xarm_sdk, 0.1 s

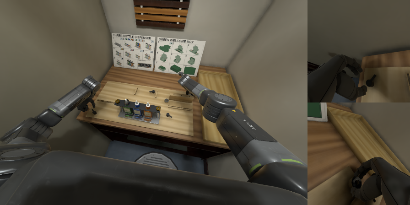R 629 -206 36, 2 -1 -100, 38 -93 2, 28, tips 15 24 125, 24 66 126, 7 68 126, -9 41 63, -21 39 59. L 368 502 90, 0 0 -100, 50 -87 0, 36, tips 16 -22 124, 24 -73 126, 7 -72 126, -10 -41 66, -22 -39 59. Base. Camera 65 13 689, 56 8 -82, 15 -99 0
right.set_servo_cartesian([629.1, -205.8, 35.7, 179.1, -0.7, 22.3])
right.set_gripper_position(251)
right.move_thumb(15.1, 23.7, 124.7)
right.move_index(23.8, 66.4, 126.2)
right.move_middle(6.5, 67.7, 126.1)
right.move_ring(-9.4, 40.7, 63.2)
right.move_little(-21.4, 38.7, 59.2)
left.set_servo_cartesian([367.9, 502.0, 89.9, 180.0, 0.2, 29.8])
left.set_gripper_position(316)
left.move_thumb(15.6, -21.5, 124.3)
left.move_index(23.9, -72.5, 125.6)
left.move_middle(6.5, -72.0, 125.6)
left.move_ring(-9.5, -40.8, 66.2)
left.move_little(-21.5, -39.3, 59.2)
base.move(0.0, 0.0, 0.0)

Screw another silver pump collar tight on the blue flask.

right.set_servo_cartesian([626.6, -205.1, 30.3, 179.1, -1.2, 22.0])
right.set_gripper_position(118)
right.move_thumb(15.2, 31.7, 122.7)
right.move_index(22.8, 62.4, 124.3)
right.move_middle(6.6, 64.7, 124.1)
right.move_ring(-10.4, 40.7, 64.2)
right.move_little(-21.4, 39.7, 58.2)
left.set_servo_cartesian([367.7, 502.1, 90.0, 180.0, 0.2, 29.8])
left.move_thumb(15.4, -21.3, 124.3)
left.move_index(24.2, -72.4, 125.6)
left.move_ring(-9.5, -40.8, 66.4)
left.move_little(-21.4, -39.3, 59.2)
base.move(-0.1, -0.2, 0.0)
